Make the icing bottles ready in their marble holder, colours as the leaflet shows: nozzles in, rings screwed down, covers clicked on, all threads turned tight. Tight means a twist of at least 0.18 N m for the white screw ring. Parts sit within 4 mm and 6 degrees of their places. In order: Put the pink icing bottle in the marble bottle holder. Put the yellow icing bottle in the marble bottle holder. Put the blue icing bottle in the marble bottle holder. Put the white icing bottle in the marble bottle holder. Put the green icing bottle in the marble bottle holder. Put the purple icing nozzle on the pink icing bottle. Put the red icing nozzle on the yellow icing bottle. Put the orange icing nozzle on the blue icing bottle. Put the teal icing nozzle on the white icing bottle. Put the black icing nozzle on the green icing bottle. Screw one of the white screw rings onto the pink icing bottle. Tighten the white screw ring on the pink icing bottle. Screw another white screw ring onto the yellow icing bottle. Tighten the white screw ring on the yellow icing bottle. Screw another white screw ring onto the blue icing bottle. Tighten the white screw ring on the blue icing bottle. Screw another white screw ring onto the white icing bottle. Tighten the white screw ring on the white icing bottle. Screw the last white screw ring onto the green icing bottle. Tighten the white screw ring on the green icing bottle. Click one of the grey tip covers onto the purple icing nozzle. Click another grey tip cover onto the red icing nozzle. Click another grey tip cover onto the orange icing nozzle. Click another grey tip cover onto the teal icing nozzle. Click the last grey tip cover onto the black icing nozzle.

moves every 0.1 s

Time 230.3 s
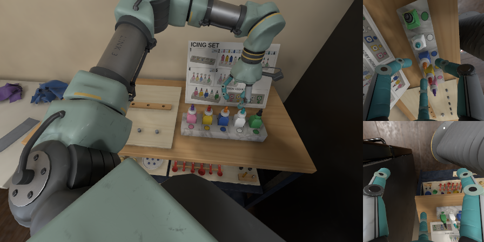C549 R597571246500600500424500565142t500418647i571541647m429541647e611496179 L547590355500600500517500401055t500536647i531481647m470483647e479519350 E541549

L418505501499455500500i501500500m499499500
L417511502500455500500m499499500
L417513502500454501500
L417514502500454501500
L417514502499454501500
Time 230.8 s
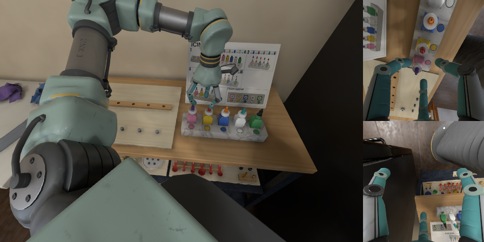C549 R597571246500600500424500565142t500418647i571541647m429541647e612496179 L520593356501600500564500423056t500536647i531481647m469482647e450522353 E541549

L417515503499454500500
L417515504499455500500
L418515505500455500500
L418515506500455501500
L419515507500454501500e427547469
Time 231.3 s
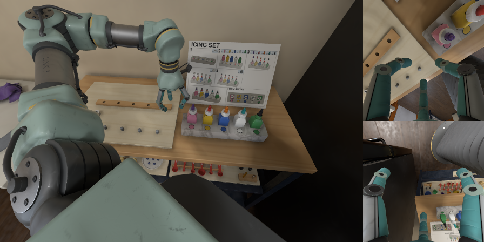C549 R597570246500600500424500565142t500418647i571541647m429541647e612496179 L486600358501600500597499477056t500536647i531481647m468482647e419533347 E541549

L418515508500454501500
L418514509500454501500
L418514510500455501500
L419514511500455501500
L419514512500455501500
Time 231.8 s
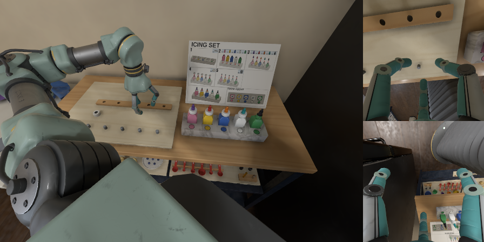C549 R597570246500600500424500565142t500418647i571541647m429541647e612496179 L459605362501600500596499529056t500536647i531481647m468482647e395552332 E541549

L419514514500454501500
L418514515500454501500
L418514516500454501500e477528462
L418514516500455501500e481520466
L419515517500455501500e484513470
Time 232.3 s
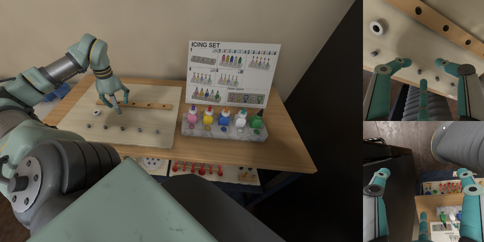C549 R597570246500600500424500565142t500418647i571541647m429541647e612496179 L427611368501600500559499581056t500536647i531481647m468482647e384566316 E541549

L419515517500455501500
L421517517500455501500
L425519516500456501500
L439522514500461501500
L455523510500468501500e499503497
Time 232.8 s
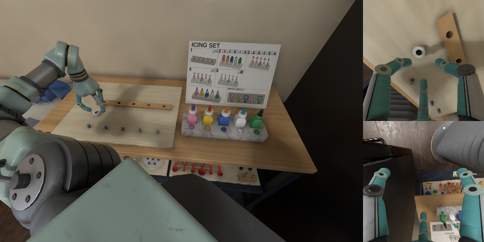C549 R598571246500600500424500565142t500418647i571541647m429541647e613496179 L400619375501600499507501600056t500536647i531481647m468482647e380569308 E541549

L473517505500479501500
L487510502
L495503500
L499500499501499501500
hold
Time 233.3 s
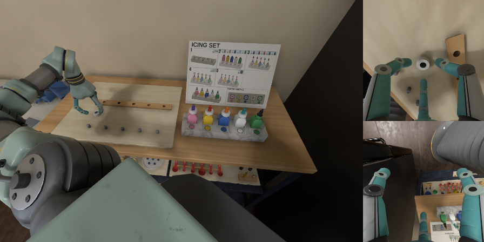C549 R598571246500600500424500565142t500418647i571541647m429541647e613496179 L395623376501600500493500600056t500536647i531481647m468482647e380569308 E541549

L500498499
L500499499t500495500i496503500m504502500
L499503498i495504500m505502500
L499508498t500495500m505502500
L499512498t500495500i495503500m505503500
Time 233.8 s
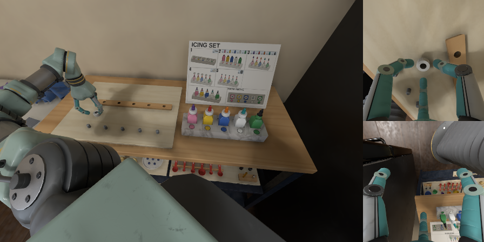C549 R598571246500600500424500565142t500418647i571541647m429541647e613496179 L395625376500600500493500600046t500531647i527485647m473484647e380570307 E541549

L500515498t500495500i495503500m504503500
L500513498t500495500i495503500m504503500
L500509498t500495500i495503500m505503500
L500505498t500495500i495503500m505503500
Lt500495500i495503500m505503500
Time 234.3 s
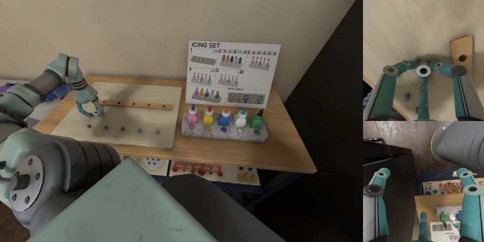C549 R598571246500600500424500565142t500418647i571541647m429541647e613496179 L394629376500600500493500600032t500524647i521488647m479488647e380571307 E541549

Lt500495500i495503500m505503500
Lt500497499i496502498m504502498
L500499499t500493497i490506495m509505496
L502497498t500489494i485509491m514508492
L512487494500497500500t500488494i484509491m515509492
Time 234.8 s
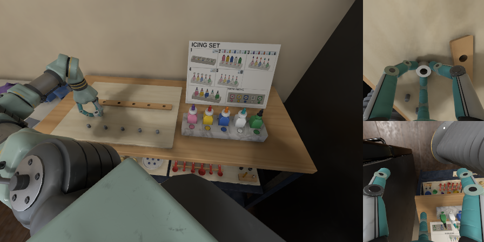C549 R598571246500600500424500565142t500418647i571541647m429541647e612496179 L395629376500600500493500600027t500522646i518490646m481489646e380571307 E541549

L525476489500494500500
L543469482500489500500i485508492
L557470477500486500500
L568474473500483500500i485508493
L573478471500482500500
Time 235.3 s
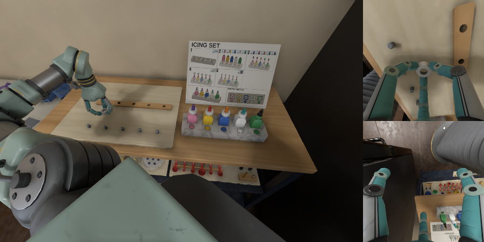C549 R598571246500600500424500565142t500418647i571541647m429541647e612496179 L412620369500600500478500598027t500522646i518490646m481489646e380569307 E541549

L575480471500481500500e510499520
L576481472500481500500e513493527
L576482473500481499500e517488533
L576482474500481499500e521478539
L577482474499481499500e525468544
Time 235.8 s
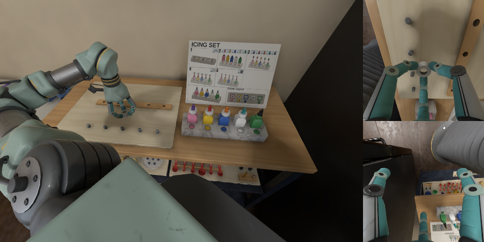C549 R597570246500600500424500565142t500418647i571541647m429541647e612496179 L440613360499600501455499589027t500522646i518490646m481489646e384566316 E541549

L577482476499481499500
L578482477499481499500
L579482479500481499500
L580482480500481499500
L580482482500481499500
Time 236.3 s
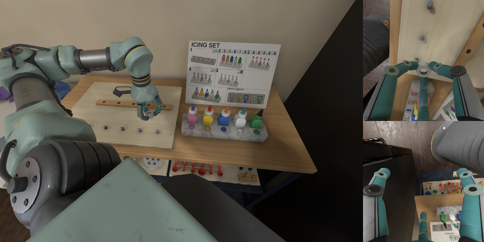C549 R597571246500600500424500565142t500418647i571541647m429541647e612496179 L469607352499600501435499576027t500522646i518490646m481489646e398550335 E541549

L581482484499481499500
L581482487499481499500
L582482489499481499500
L582482491500481499500
L583482493500481499500
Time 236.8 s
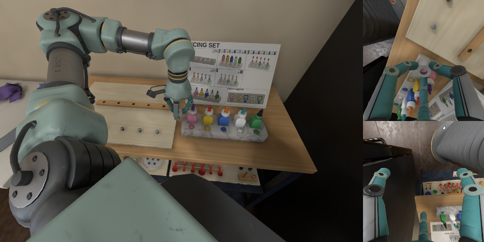C549 R597571246500600500424500565142t500418647i571541647m429541647e612496179 L498601348499600500419499558027t500522646i518490646m481489646e426535350 E541549

L582482495500481499500
L582482497500481498500
L581482499500481498500
L581482500500481499500
L580482502500481499500e579489497
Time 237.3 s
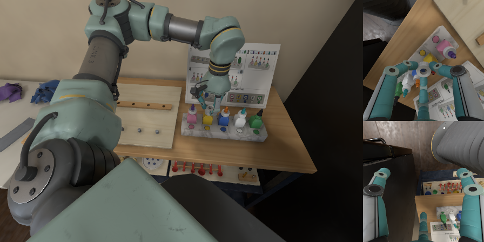C549 R597571246500600500424500565142t500418647i571541647m429541647e612496179 L528595348499600500407499537027t500522646i518490646m481489646e456529356 E541549

L580483503500481499500e580488491
L580483504500481499500e580490486
L580483505501481499500e580495482
L580485506501482499500e580499477
L578491507501482499500i486509493m515508493
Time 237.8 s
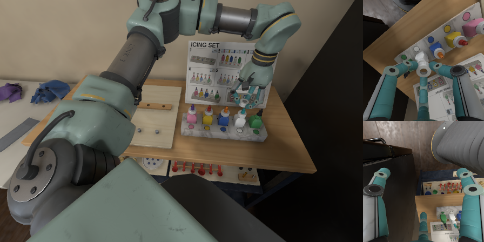C549 R597571246500600500424500565142t500418647i571541647m429541647e611496179 L558589350499600500401499513027t500522646i518490646m481489646e485525351 E541549

L573500508500482499500
L557511506500484499500
L539519505501487499500
L520518502501491499500
L508512502
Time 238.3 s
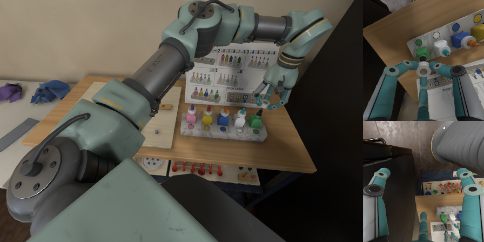C549 R597571246500600500424500565142t500418647i571541647m429541647e611496179 L577593352499600500400499495027t500522646i519490646m481489646e506530343 E541549

hold
hold
hold
hold
L498503500
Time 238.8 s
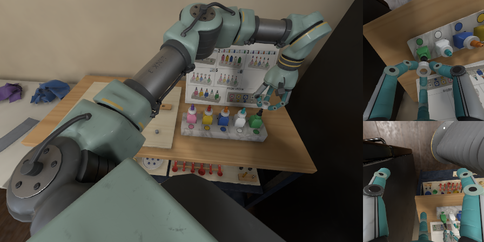C549 R597570246500600500424500565142t500418647i571541647m429541647e611496179 L577594352500600500400500494027t500522646i519490646m481489646e507531343 E541549

L498507500
L498515500
L498521500
L498523500
L498521500
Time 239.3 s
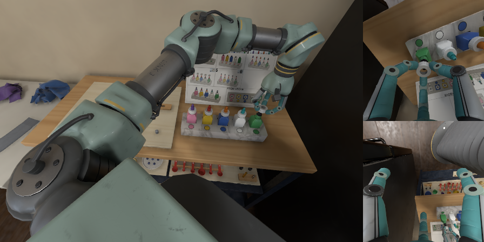C549 R597570246500600500424500565142t500418647i571541647m429541647e611496179 L577601352500600500400500494027t500522646i519490646m481489646e507534343 E541549

L498517500
L498514500i485508492m514509492
L498511499
L498510499500501500500
L498507500500507500500
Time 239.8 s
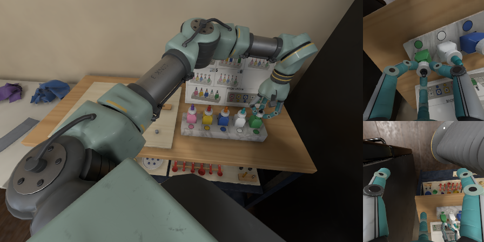C549 R597570246500600500424500565142t500418647i571541647m429541647e611496179 L577606352500600500400500494027t500522646i518490646m481489646e507538344 E541549

L498505500500515500500
L499502500500528500500
L498502500500541500500
L498501500500554500500
L498501500500564500500
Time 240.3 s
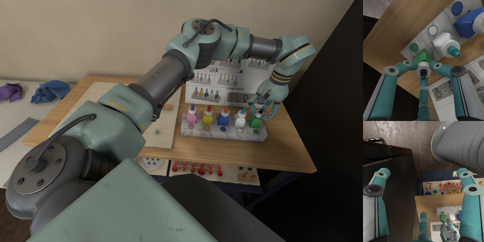C549 R597570246500600500424500565142t500418647i571541647m429541647e611496179 L577607353500600500407500536027t500522646i518489646m480490646e508538344 E541549

L499501500500571500500
L499501500500575500500
L499501499500576500500
L498501499500577500500
L498502499500577500500
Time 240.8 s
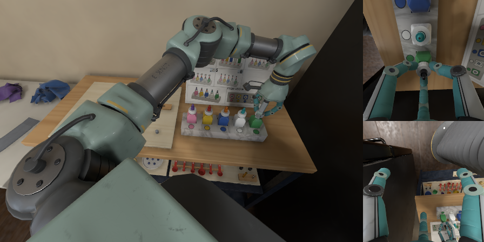C549 R597570246500600500424500565142t500418647i571541647m429541647e611496179 L577607353500600500474500597027t500522646i518490646m481490646e508537344 E541549

L498502499500577500500
L499501499500577500500
L499501499500577500500
L499501499500577500500
L499501499500576500500
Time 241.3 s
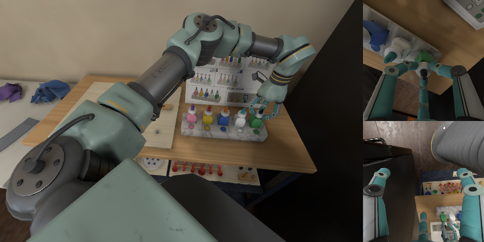C549 R597570246500600500424500565142t500418647i571541647m429541647e611496179 L577607353500600500565500576027t500522646i518490646m481490646e508535343 E541549

L498501499500576500500i486509493m515507494
L498501499500576500500
L498501499500577500500
L498501499500577500500
L498502499500577501500
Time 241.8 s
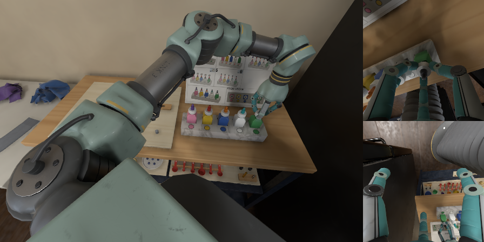C549 R597570246500600500424500565142t500418647i571541647m429541647e611496179 L577607353500600500599500489027t500522646i518490646m481489646e508535343 E541549

L498502499500577501500
L498501499500577501500
L498501499500577500500
L498501499499576500500
L498501499499576500500
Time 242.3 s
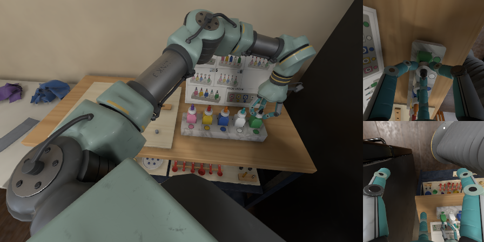C549 R597570246500600500424500565142t500418647i571541647m429541647e611496179 L577607353500600500547500412027t500522646i518490646m481489646e508534343 E541549

L498501500500576500500
L498501500500577500500
L498501500500577500500
L498501500500573500500
L498501500500555500500
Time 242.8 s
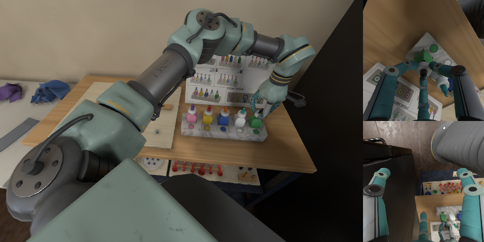C549 R597570246500600500424500565142t500418647i571541647m429541647e611496179 L578607353500600500455500411027t500522646i518490646m481489646e509534343 E541549

L498501500500534500500
hold
hold
hold
hold
L498499500
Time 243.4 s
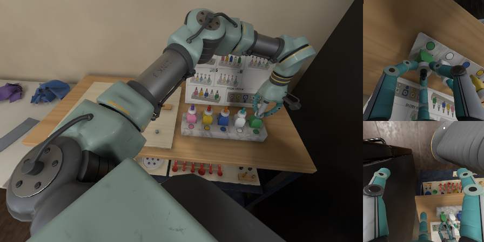C549 R597570246500600500424500565142t500418647i571541647m429541647e611496179 L578607353500600500438500422027t500522646i518490646m481489646e509533343 E541549

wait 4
Lm514509493
hold
L498499500
Lt500489496i487509494
L498500500500499500500t500495498i493504497m507504497
L498501500500498500500t500501500i499500500m500500501
L498502500500493500500t500501500i501499500m498499500
L498502500500488500500t500502500i502498500m497498500
L498501500500478500500t500502500
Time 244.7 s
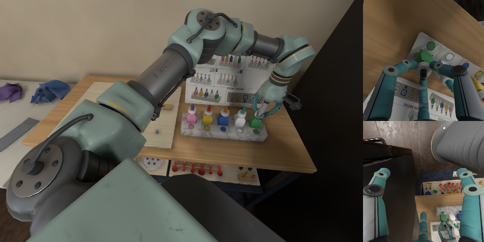C549 R597570246500600500424500565142t500418647i571541647m429541647e611496179 L577608353500600500442500419031t500524646i520489647m479488646e509534342 E541549

L498499500500466500500
L498498499500452500500i501500500
L498498499500438500500
L498498499500429500500
L498499500501424500500i501499500
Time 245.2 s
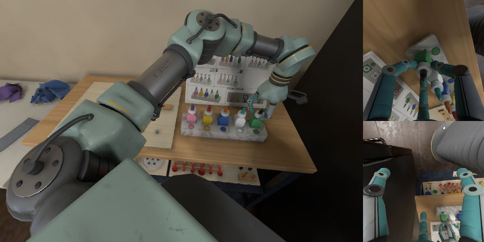C549 R597570246500600500424500565142t500418647i571541647m429541647e611496179 L577608352500600500497500400034t500525646i522488647m478487646e509534342 E541549

L498499500501422500500t500501500
L498499500501422500500i501498500m499499500
L498499499500421499500i501499500
L498498499500421499500t500501500
L498498499500421500500
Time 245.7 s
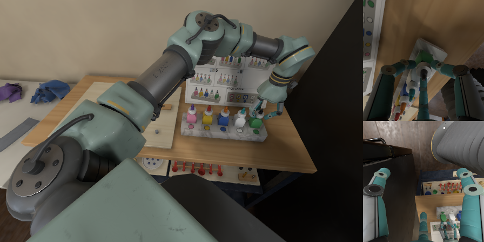C549 R597570246500600500424500565142t500418647i571541647m429541647e611496179 L577608353500600500577500436037t500526646i523487647m477487646e508535343 E541549

L499498499500421500500
L499499499500421500500
L499499499500421500500
L498499500500421500500
L498499500500421500500
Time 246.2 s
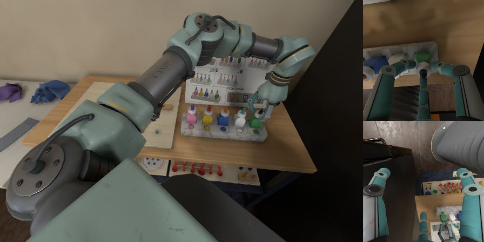C549 R597570246500600500424500565142t500418647i571541647m429541647e611496179 L577608352500600500592500540038t500527646i523487647m477486646e508535343 E541549

L498498500501421500500
L498498500501421500500
L498498499500421500500
L498499499500421500500
L498499499500428500500
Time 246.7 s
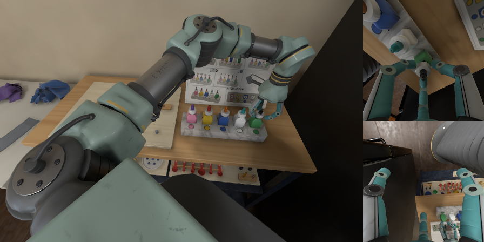C549 R597570246500600500424500565142t500418647i571541647m429541647e611496179 L577608352500600500515500599038t500527646i523487647m477486646e508536343 E541549

L498499500500438500500
L499499500500456500500
L499499500500473500500
hold
hold
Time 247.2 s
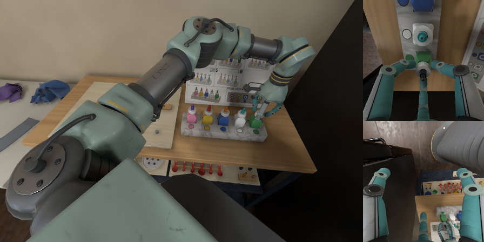C549 R597570246500600500424500565142t500418647i571541647m429541647e611496179 L577608353500600500458500591038t500527646i523487647m477486646e508537344 E541549

hold
hold
Li499501500
L498499499500502500500t500496500i496503500m504502500
L497498498500504499500
L497498498500507499500t500496500i495502500
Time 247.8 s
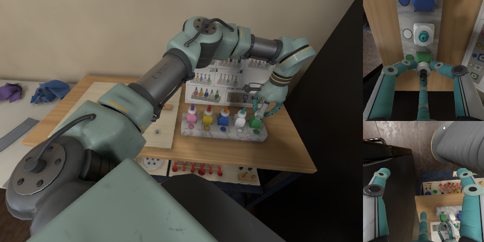C549 R597570246500600500424500565142t500418647i571541647m429541647e611496179 L577608352499600500458500591032t500524646i521488647m479488646e508537343 E541549

L498498499500511499500t500496500i495502500m504502500
L498499499500520500500t500499500i498501499m501501500
L498499499500530500500t500495498i493505496m507504497
L498499499500545500500t500491496i488508493m513507494
L498499499500557500500t500488495i486510492m516508492
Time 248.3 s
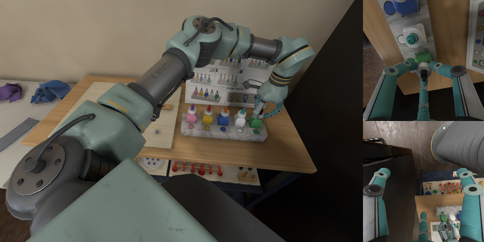C549 R597570246500600500424500565142t500418647i571541647m429541647e611496179 L577608352500600500491500600028t500522646i518489646m480489646e508537344 E541549

L499499500500567500500
L498498499500572500500i487509493m515507493
L498498500500574500500
L498498499500574500500
L499498499500574500500
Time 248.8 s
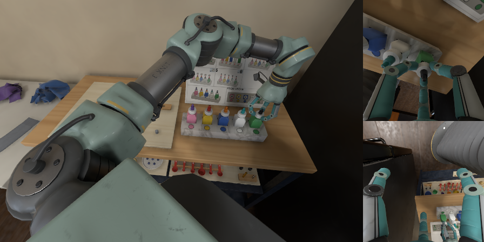C549 R597570246500600500424500565142t500418647i571541647m429541647e611496179 L577608352500600500573500568027t500522646i518490646m481489646e508536343 E541549

L499498499500574500500
L498498499500575500500
L498499500500575500500
L498499499500575500500
L498499499499574500500
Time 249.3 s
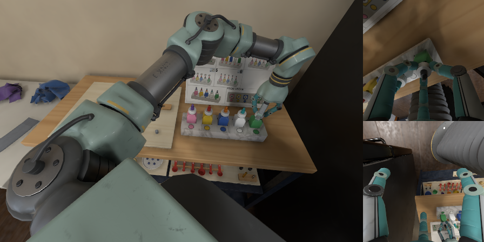C549 R597570246500600500424500565142t500418647i571541647m429541647e611496179 L577608352500600501598500480027t500522646i518490646m481489646e508535343 E541549

L498499499499574500500
L498499500499574500500
L498499500500574500500
L498499500500575500500
L498498499500575500500
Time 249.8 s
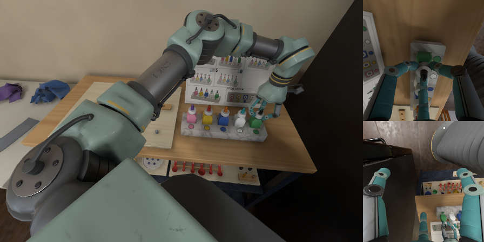C549 R597570246500600500424500565142t500418647i571541647m429541647e611496179 L577608352500600500541500409027t500522646i518490646m481489646e508534343 E541549

L498498499500575500500
L498498499500574500500
L498499500500573500500
L498499500500565500500
L498498500500554500500
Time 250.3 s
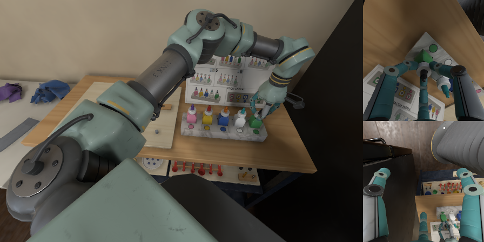C549 R597570246500600500424500565142t500418647i571541647m429541647e611496179 L577608352500600500453500412027t500522646i518490646m481489646e508534342 E541549

L498498500500536500500
hold
hold
Lt500489495i488509494m515507493
hold
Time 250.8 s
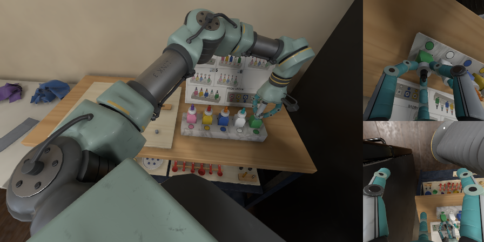C549 R597570246500600500424500565142t500418647i571541647m429541647e611496179 L577608352500600500433500426027t500522646i518490646m481489646e508534342 E541549

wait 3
L498498499
hold
hold
L497498499500499500500t500494498i493505497m507504497
L497498499500497500500t500501500i499500500m500501500
L497498499500492500500t500502500i501499500m499499500
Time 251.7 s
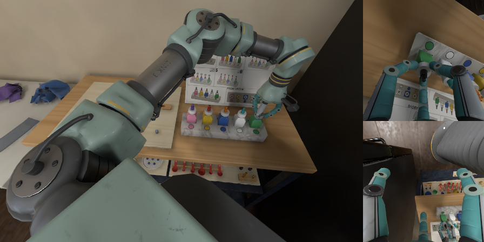C549 R597570246500600500424500565142t500418647i571541647m429541647e611496179 L577608352500600500434500425028t500523646i519490647m481489646e508533342 E541549

L498498499500485500500t500503500i502499500m498499500
L498498500500473500500i502499500m498499500
L498498500500460500500
L498499500500445500500
L498499499500434500500
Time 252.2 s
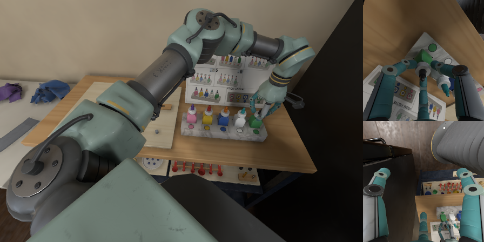C549 R597570246500600500424500565142t500418647i571541647m429541647e611496179 L577608352500600500464500407034t500526646i522488647m478487647e508533342 E541549

L498499499500426500500
L498499499500422499500
L498499500500420499500
L498499500500420500500
L498498500500420500500i500500499
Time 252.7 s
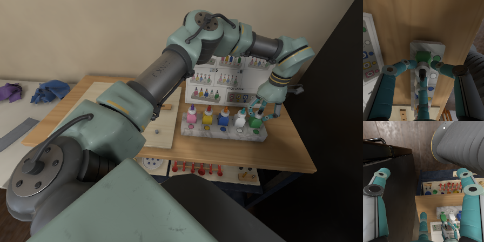C549 R597570246500600500424500565142t500418647i571541647m429541647e611496179 L577608352500600500557500418035t500526646i522488647m478487646e508534343 E541549

L499498499500420500500
L499498499500419500500
L498499499500419500500
L498499500500419500500
L498499500501420500500
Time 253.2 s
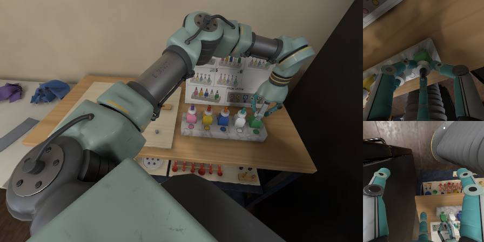C549 R597570246500600500424500565142t500418647i571541647m429541647e611496179 L577608352500600500600500506035t500526646i523488646m478487646e508535343 E541549

L498499499501420500500
L498499499500420500500
L498498499500419500500i501499501m499499500
L498498500500419500500t500501500
L499498500500419500500
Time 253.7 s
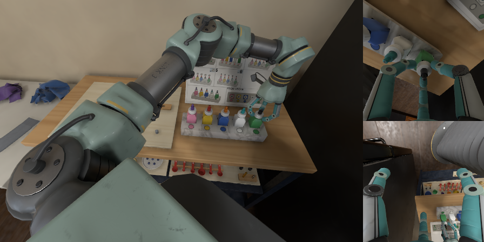C549 R597570246500600500424500565142t500418647i571541647m429541647e611496179 L577608352500600500547500588036t500526646i523488647m478487647e508536344 E541549

L498499500500420500500i500499500
L498499499500420500500
L498499499500422500500
L499498499500431500500
L499499500500443500500m499500500
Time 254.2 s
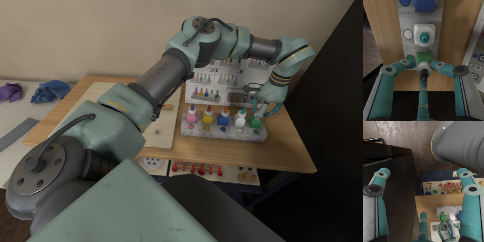C549 R597570246500600500424500565142t500418647i571541647m429541647e611496179 L577608352500600500450500587037t500527646i523487647m477486647e507537344 E541549

L498499500500462500500
hold
hold
hold
hold
